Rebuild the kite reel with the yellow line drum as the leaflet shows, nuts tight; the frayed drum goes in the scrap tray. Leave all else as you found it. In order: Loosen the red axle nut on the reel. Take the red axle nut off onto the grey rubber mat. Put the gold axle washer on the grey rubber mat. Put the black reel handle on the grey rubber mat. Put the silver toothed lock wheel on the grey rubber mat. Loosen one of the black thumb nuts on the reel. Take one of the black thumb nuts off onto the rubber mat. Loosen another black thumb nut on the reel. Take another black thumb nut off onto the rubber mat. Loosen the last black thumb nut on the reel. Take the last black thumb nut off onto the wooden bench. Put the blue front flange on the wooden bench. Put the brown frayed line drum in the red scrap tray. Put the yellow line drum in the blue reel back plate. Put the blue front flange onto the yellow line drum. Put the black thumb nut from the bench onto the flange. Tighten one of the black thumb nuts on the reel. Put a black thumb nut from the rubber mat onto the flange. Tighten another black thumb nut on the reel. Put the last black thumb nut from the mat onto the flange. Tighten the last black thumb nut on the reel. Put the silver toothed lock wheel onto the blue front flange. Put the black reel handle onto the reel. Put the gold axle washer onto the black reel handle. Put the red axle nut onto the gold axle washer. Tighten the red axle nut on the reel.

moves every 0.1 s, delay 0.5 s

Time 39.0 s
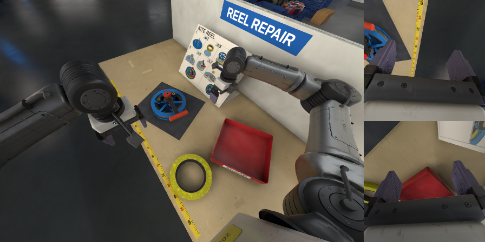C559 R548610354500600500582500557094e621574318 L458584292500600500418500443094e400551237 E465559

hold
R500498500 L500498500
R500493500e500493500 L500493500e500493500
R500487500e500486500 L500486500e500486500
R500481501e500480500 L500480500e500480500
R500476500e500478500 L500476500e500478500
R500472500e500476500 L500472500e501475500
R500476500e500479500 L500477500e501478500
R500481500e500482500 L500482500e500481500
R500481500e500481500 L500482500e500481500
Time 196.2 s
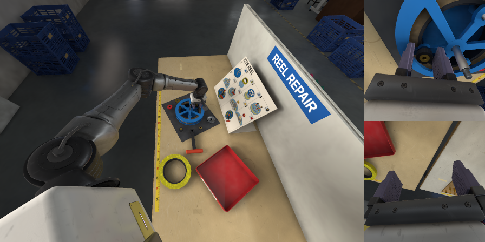C560 R599597201500600500561500421094e593559120 L526670375500600500400500494036e455593349 E552560

L500500500500562500500
L500500500500561500500e500499500
L500500500500561500500
L500499501500561500500
L500500500500562500500e502497501
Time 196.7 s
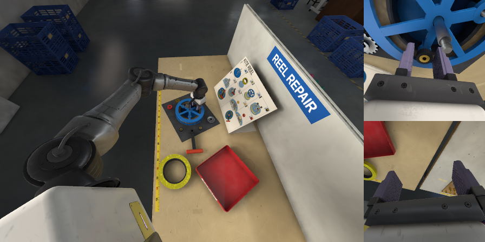C560 R599597201500600500561500421094e593559120 L526671375500600500450500587036e456592349 E552560

L500500500500562500500
L500500500500562500500
L500500500500561500500
L500500500500561500500e501497500
L500500500500561500500
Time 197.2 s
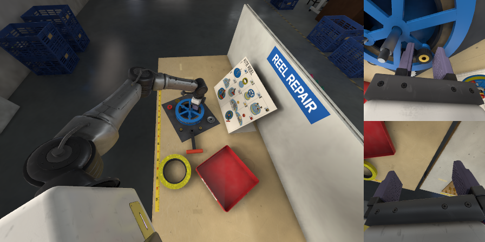C560 R599597201500600500561500421094e593559120 L526671375500600500564500577036e456592349 E552560

L500500500500562500500
L500501500500558500500
L500500500500537500500
L500500500500514500500
hold
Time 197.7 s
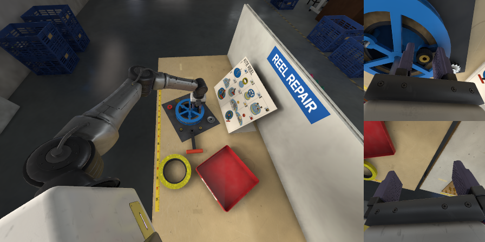C560 R599597201500600500561500421094e593559120 L526671375500600500599500488036e456591350 E552560

hold
L500500500500500500464
Le501496501
hold
hold
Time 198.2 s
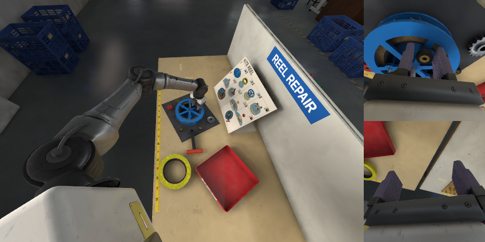C560 R599597201500600500561500421094e593559120 L526671375500600500570500429036e456592349 E552560

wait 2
L500499500500496500500
L500499500500475500500
L500499500500453500500
L500499500500442500500
L500499500500440500500e500499500
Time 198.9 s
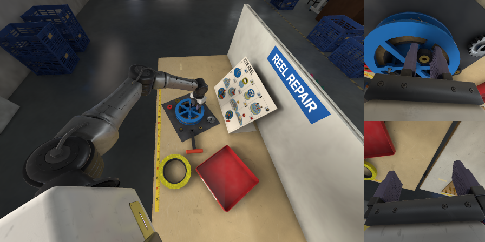C560 R599597201500600500561500421094e593559120 L526671375500600500570500429026e457590350 E552560

L500499500500439500500
L500499500500439500500
L500499500500439500500e501500501
L500499500500439500500
L500499500500439500500
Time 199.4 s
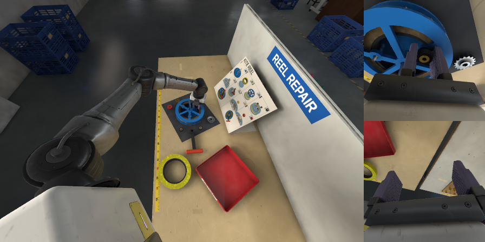C560 R599597201500600500561500421094e593559120 L526671375500600500599500487026e456591350 E552560

L501499500500439500500
L501499500500439500500e501500500
L501499500500439500500
L501499500500439500500
L501499500500439500500e500501500
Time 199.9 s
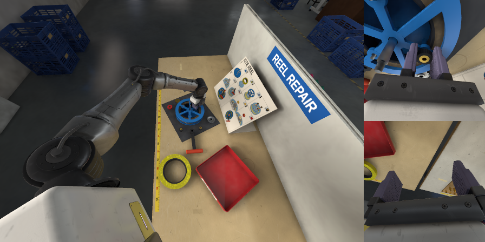C560 R599597201500600500561500421094e593559120 L526671375500600500557500582026e456592350 E552560

L501499500500439500500
L500499500500439500500
L500499501500439500500e500501500
L500499501500439500500
L500499501500439500500
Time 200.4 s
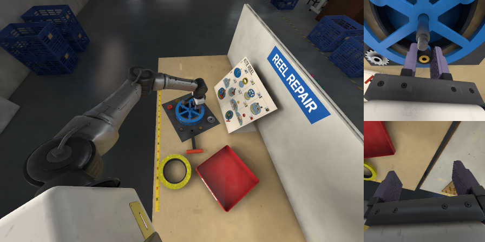C560 R599597201500600500561500421094e593559120 L526671375500600500462500593026e456592349 E552560

L500499501500439500500e500501500
L500499501500439500500
L500499501500440500500
L500499500500439500500e500500500
L500499500500443500500
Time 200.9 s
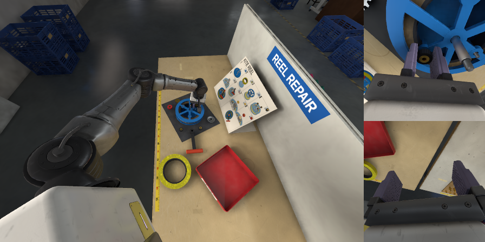C560 R599597201500600500561500421094e593559120 L526671375500600500400500498026e455594349 E552560

L500499500499463500500
hold
hold
L500499500500500500500
hold
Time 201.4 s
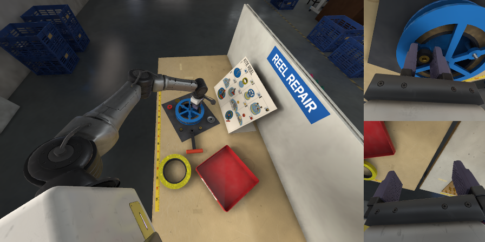C560 R599597201500600500561500421094e593559120 L526671375500600501447500415026e455594349 E552560

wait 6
L499498500500500500510
hold
hold
L500499501
hold
L500500500
L500500499499513500500
L500500500500536500500
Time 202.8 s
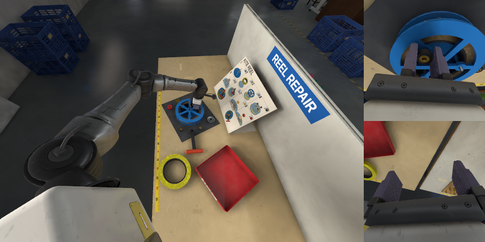C560 R599597201500600500561500421094e593559120 L526671375500600500477500403026e455594349 E552560

L500500500500554500500e501497501
L500500500500560500500
L500500500500561500500
L499501500500561500500e502497501
L499501500500561500500
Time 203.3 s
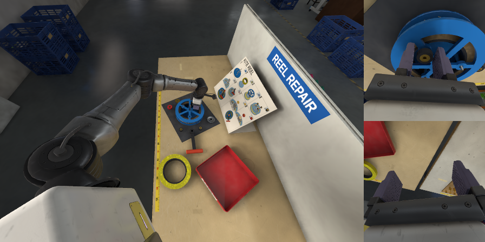C560 R599597201500600500561500421094e593559120 L526670375500600500471500404036e455594349 E552560

L500499500500561500500
L500500500500561500500
L500500500500561500500e503498501
L500500500500561500500
L501499500500561500500
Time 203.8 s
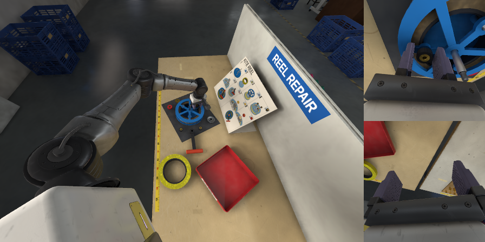C560 R599597201500600500561500421094e593559120 L526670375500600500403500477036e455593349 E552560

L500500500500561500500
L500500500500561500500e503497501
L500500500500561500500
L500500501500561500500
L500500500500561500500
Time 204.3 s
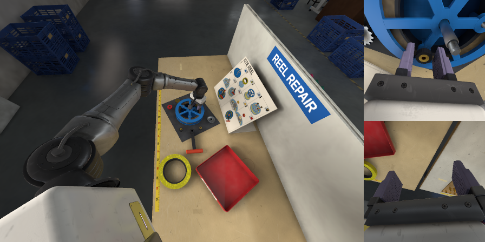C560 R599597201500600500561500421094e593559120 L526670375500600500444500583036e455592349 E552560

L500500499500561500500e500498500
L500500499500561500500
L500500500500561500500
L500500501500560500500e500497500
L500500500500560500500
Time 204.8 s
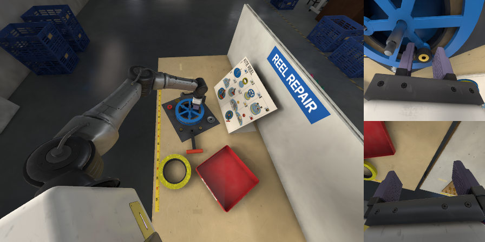C560 R599597201500600500561500421094e593559120 L526670376500600500548500588036e456592349 E552560

L500500500500561500500
L500500500500561500500e499498500
L500500500500548500500
L500499501500524500500
L500500500500507500500
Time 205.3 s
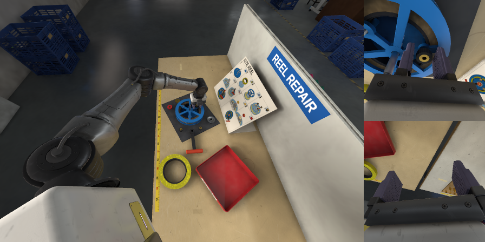C560 R599597201500600500561500421094e593559120 L526670375500600500600500497036e456591350 E552560

hold
hold
L500500500500499500464
hold
hold
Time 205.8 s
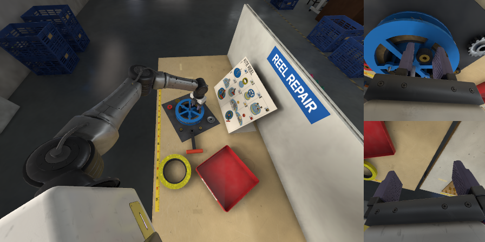C560 R599597201500600500561500421094e593559120 L526670375500600500570500429036e456590350 E552560

hold
hold
hold
L500500500500487500500
L500500500500464500500
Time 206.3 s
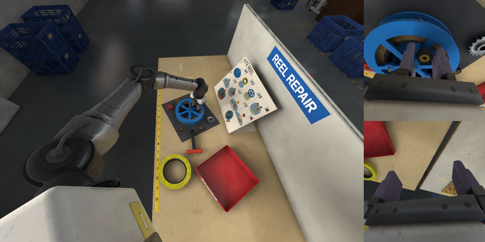C560 R599597201500600500561500421094e593559120 L526670375500600500570500429028e456590350 E552560

L500500500500446500500e500499500
L500500500500440500500
L500500500500439500500
L500500500500439500500e500500500
L500500500500439500500
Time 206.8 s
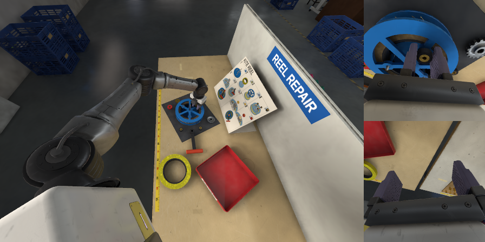C560 R599597201500600500561500421094e593559120 L526670375500600500579500439027e456591350 E552560

L500500500500439500500
L500500500500439500500
L500500501500439500500e500500500
L500500501500439500500
L500500501500440500500
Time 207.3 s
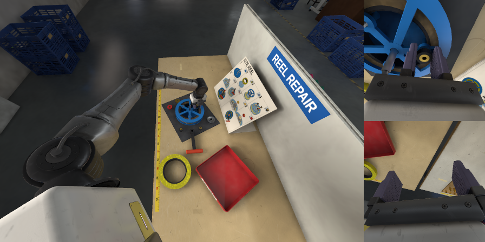C560 R599597201500600500561500421094e593559120 L526670375500600500586500550027e456591350 E552560

L500500501500439500500e500501500
L500500501500439500500
L500500501500439501500
L500500501500439501500
L500500501500439500500e499500500
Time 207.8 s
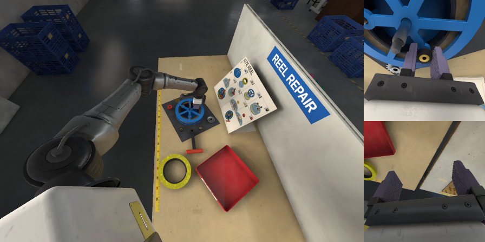C560 R599597201500600500561500421094e593559120 L526670375500600500495500600027e455592350 E552560

L500500501501439500500
L500500501501439501500
L500500501500439500500e500501500
L500500501500439500500
L500500501500439501500
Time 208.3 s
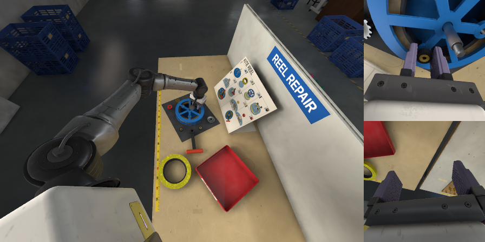C560 R599597200500600500561500421094e593559120 L526670375500600500414500551027e455593349 E552560

L500500501500439500500e501501500
L500500501500439500500
L500500501500452501500
L500500501500475500500
hold
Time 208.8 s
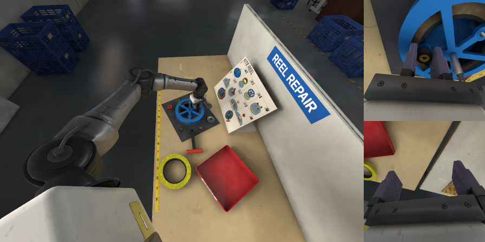C560 R599597200500600500561500421094e593559120 L526670375500600500422500437027e455593349 E552560

hold
hold
L500500501500500500510
L500500501500500500509
hold
